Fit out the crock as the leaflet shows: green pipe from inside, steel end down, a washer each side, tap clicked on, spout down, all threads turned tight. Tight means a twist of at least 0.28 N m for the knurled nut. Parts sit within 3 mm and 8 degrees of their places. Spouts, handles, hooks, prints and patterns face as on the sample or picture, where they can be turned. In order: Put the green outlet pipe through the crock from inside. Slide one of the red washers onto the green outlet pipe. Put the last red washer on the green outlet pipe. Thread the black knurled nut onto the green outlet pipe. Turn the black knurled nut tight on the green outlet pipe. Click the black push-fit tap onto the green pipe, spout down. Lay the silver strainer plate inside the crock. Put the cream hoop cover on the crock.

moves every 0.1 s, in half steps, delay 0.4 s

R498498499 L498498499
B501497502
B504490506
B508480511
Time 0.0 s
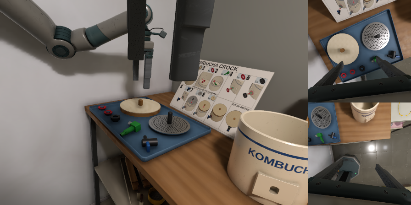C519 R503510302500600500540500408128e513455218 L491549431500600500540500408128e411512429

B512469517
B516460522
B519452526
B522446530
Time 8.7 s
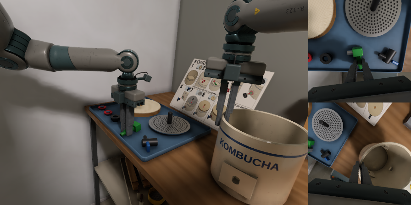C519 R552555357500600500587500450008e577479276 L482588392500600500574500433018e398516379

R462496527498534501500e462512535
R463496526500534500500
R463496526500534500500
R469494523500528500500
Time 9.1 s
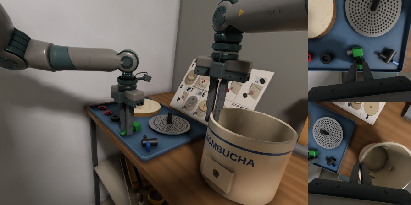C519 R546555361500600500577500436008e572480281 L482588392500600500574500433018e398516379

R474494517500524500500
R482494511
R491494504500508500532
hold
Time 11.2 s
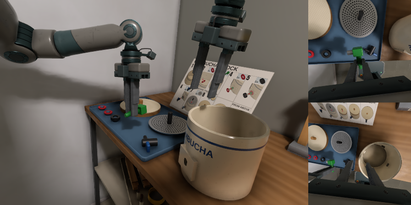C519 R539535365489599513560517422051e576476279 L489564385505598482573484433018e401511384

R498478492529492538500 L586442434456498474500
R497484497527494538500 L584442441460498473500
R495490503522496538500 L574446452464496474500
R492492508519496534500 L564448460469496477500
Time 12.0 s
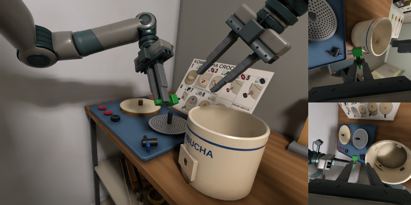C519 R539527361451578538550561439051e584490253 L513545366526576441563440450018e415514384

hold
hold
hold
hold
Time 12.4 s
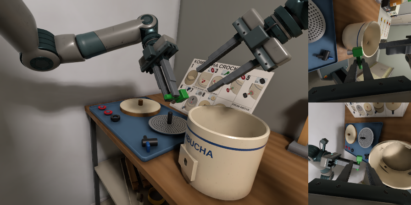C519 R538526363442570542543570444051e583495251 L519540363533568434559431458018e418516382

hold
R487512506
R474526513500498500500
R462540522
R456548528
R452552531
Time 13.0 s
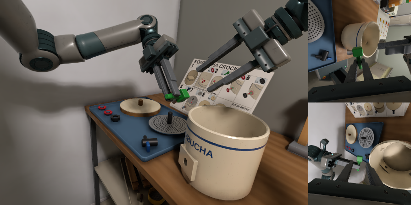C519 R538526363442569543543571444051e582495250 L519540363533568434559430458018e418516382

R454552531498500501500
R459544525
R470534518
R478522512500500500500
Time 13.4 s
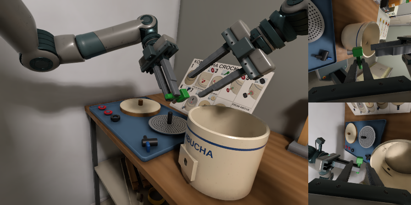C519 R533532367441569542543571444051e579498254 L519540363533568434559431458018e418516382

R487514507
R492506502
hold
hold
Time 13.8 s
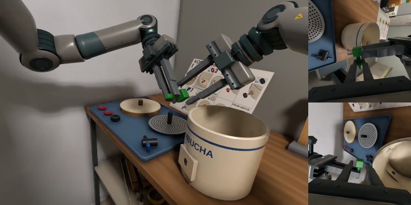C519 R526540371441569541543570443051e574502259 L519540363533568434559431458018e418516382

R499498498500500500460
R499498498500500500460
R499498498500500500460
R499498496500500500490
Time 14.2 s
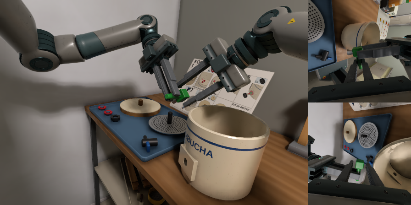C519 R526541372441569541543570443051e573502259 L519540363533568434559431458018e418516382

R499498496500500500490
R499498496500500500490
hold
hold
hold
hold
L499498498502500499522
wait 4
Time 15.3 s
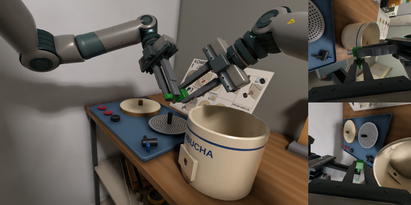C519 R525541372441569541543570443029e573502259 L519540363533567434559430458018e418516382

hold
L491482513
L483464529
L471438555
R498498499 L459424573501500502513
R491498504497506503500 L441438590509494510500
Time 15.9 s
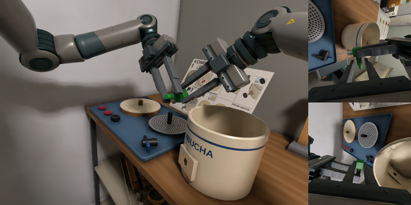C519 R525541372441570541543570443029e573502260 L519540363533568435558431458040e418516382

R481500513491512506500 L424464597519488518500
R470504527487520512500 L409502601525482524500
R461506539482526517500 L398528601529480525500
R457508549479532522500 L394552600530478527500
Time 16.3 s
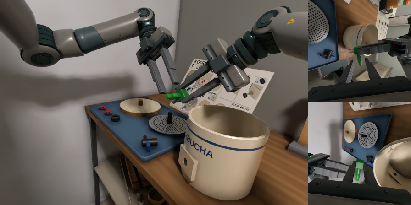C519 R525541372441569541543570443029e573502260 L515533370533568435559431458053e416512386

R458510554478534525500 L396564600529480525500
R463512557478536526500 L397572597527480524500
R466514559479536528500 L399578595527482524500
R468514560480536528500 L400582592527482524500
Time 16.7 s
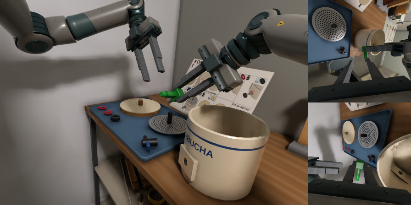C519 R521542376441569542532568434029e569503265 L501532387530579447570444456053e403502392

R469512562481536530500 L402586590529482523500
R471512561481536530500 L404590590529480523500
R473514561481536530500 L406592589529480523500
R473514561483536529500 L410594590531480523500
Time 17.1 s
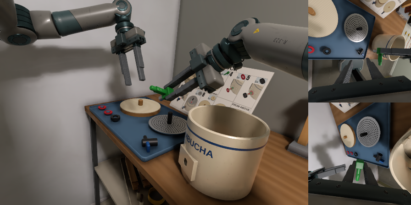C519 R515544386439566545509562422029e563505271 L485544403524589462581460457053e392498393

R475514562483536529500 L414594589531480523500
R477514562483536529500 L424590580531480523500
R479514561483536529500 L434580571528482521500
R480512557484534527500 L448564555524486519500
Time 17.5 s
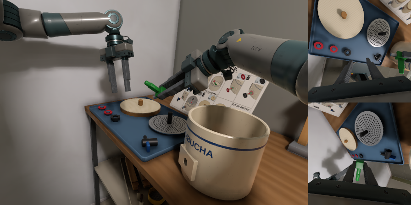C519 R510547396438561550485552416029e555506278 L470558417515596478589477461053e384496391

R484510548485530523500 L463548541518490514500
R487508537488522518500 L478528525
R491506527493516514500 L489512511507496504500
R493502514496510509500
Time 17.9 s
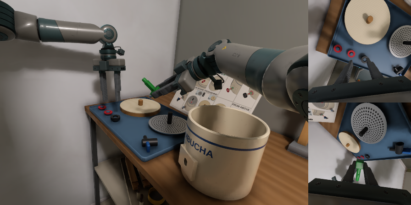C519 R507549405438557555464542417029e549507282 L460571429506599492594491468053e382497390

hold
hold
hold
hold
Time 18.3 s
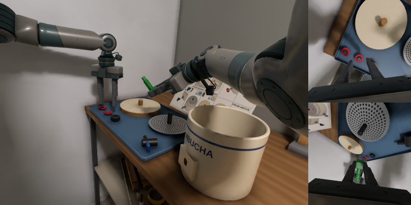C519 R505551412440554559448530420029e543507287 L455577434500600500596500472053e383498389

hold
hold
hold
R499494496
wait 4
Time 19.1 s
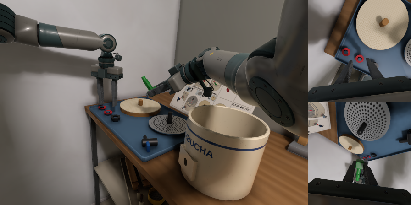C519 R504552413440553560446529421029e542507287 L455577434500600500596500472053e383498389

L499520498
L501540498
L501552498
L501550498
L499536498
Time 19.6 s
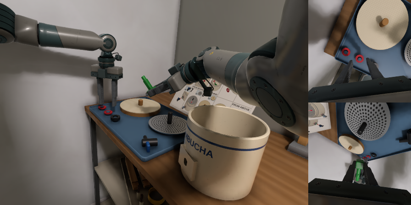C519 R504551413440553560446529421029e542507287 L455577434500600500596500472053e383498389

L499522498
L499510496
hold
hold
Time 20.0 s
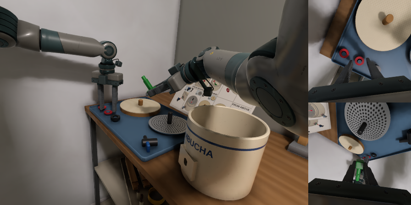C519 R504551413440553560446529421029e542507287 L455586434500600500596500472053e385502388

hold
L501498498500500500460
L501498498500500500460
L499496498500500500460
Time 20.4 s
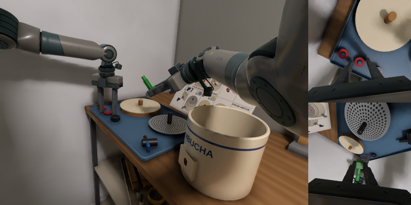C519 R504551413440553560446529421029e542507287 L455587434500600500596500472053e385502387

L499496498500500500490
L499496498500500500490
L499498498500500500490
hold
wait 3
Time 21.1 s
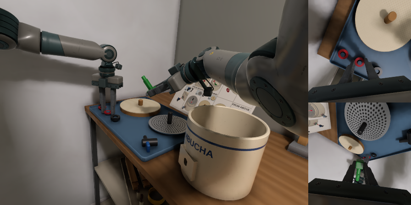C519 R504551413440553560446529421029e542507287 L455587434500600500596500472038e386502387

hold
L499472496
L503446495501500498500
L522416488501496489500
L542400479500492477500
L564386469499490465500
L578378459497488457500
L585370453494490454500
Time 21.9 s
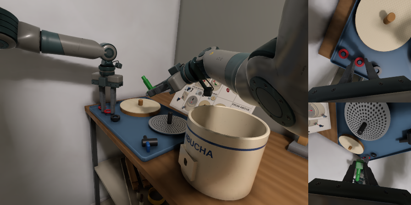C519 R504551413440553560446529421029e542507287 L455585434500600500596500472038e385501388

L583366447492492454500
L579362448490494455500
L577360447488496456500
L575360447486500454500
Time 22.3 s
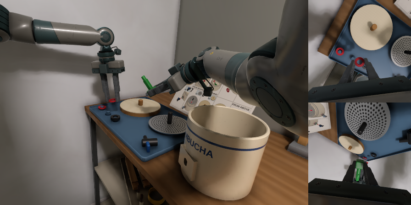C519 R504551413440553560446529421029e542507287 L463569431515599501596486477038e379497388

L572370450484502455500
L571408456483504461500
L567454466487504468500
L559498474
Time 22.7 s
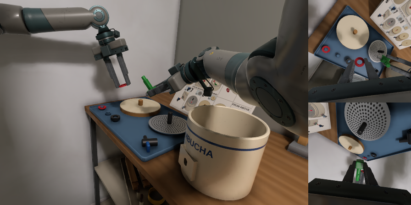C519 R504551413440553560446529421029e542507287 L477545422541591497590460482038e373493388

L549522483
L534528489499500496500
L521522492
L511512493
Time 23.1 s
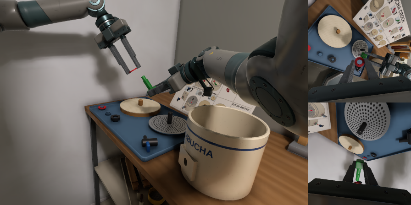C519 R504551413440553560446529421029e542507287 L488532416558581490579441485038e375496387

hold
L501500496
hold
hold
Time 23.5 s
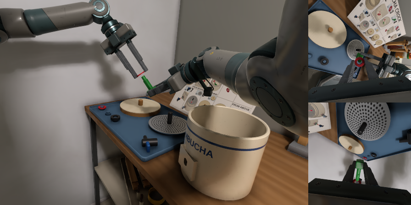C519 R504551413440553560446529421029e542507287 L493536415560579489578439485038e378500386

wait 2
L501500496
L505502495
L507506494
L509508494
L509510496
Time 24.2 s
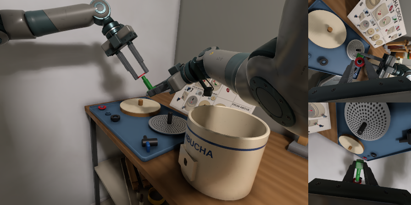C519 R504551413440553560446529421029e542507287 L494537415560579489578439485038e378500386

L509510496
L509510496500500500500
L509510496
L509510496
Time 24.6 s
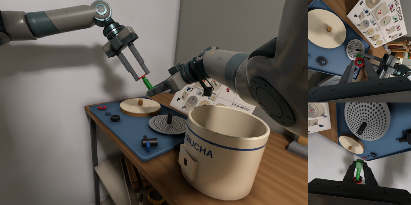C519 R504551413440553560446529421029e542507287 L495538414560579489578439485038e379501385

L509510496
L509510494
L509510494
L509510494
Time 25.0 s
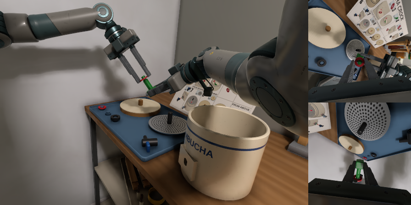C519 R504551413440553560446529421029e542507287 L497540414560579488578439485038e381503385

L509510496
L509510496
L509510496
L509510496
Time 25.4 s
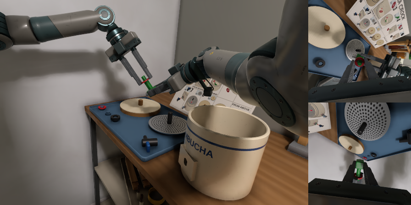C519 R504551413440553560446529421029e542507287 L498542414560579488578439485038e382504385

L509510496
L511510495
L511510495
L511510495
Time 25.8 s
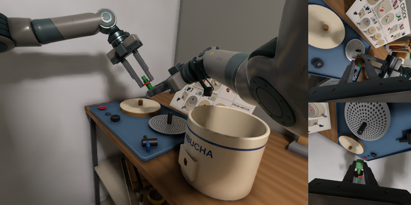C519 R504551413440553560446529421029e542507287 L499544414560579488578439485038e383505384

L509510496
L509510496
L507508496
L505506497
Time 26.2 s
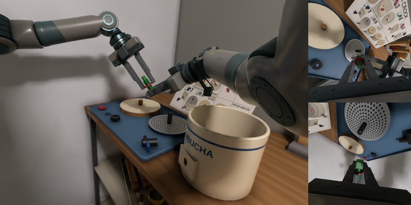C519 R504551413440553560446529421029e542507287 L501546413560579488578439485038e385506384

L503502495500500500513
hold
hold
hold
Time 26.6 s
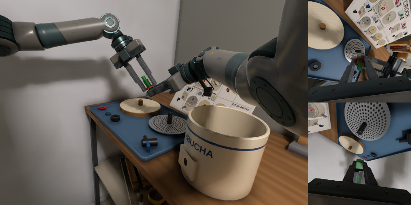C519 R504551413440553560446529421029e542507287 L502548413560579488578439485038e386507384

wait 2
L487480499
L472460503
L451432509
L433416512500500500503
L418420518502502506500
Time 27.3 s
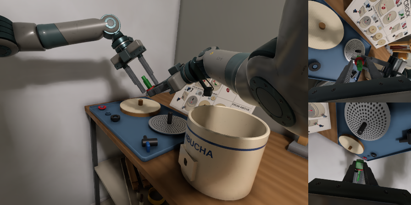C519 R504551413440553560446529421029e542507287 L503548413560579488578439485051e386508383

R502496493499500498500 L407440524501502512500e446440516
R513486478498496492500 L404490538503500520500
R526476458494490485500e536488486 L406536550503498528500
R544460432490484478500 L408574559504496532500
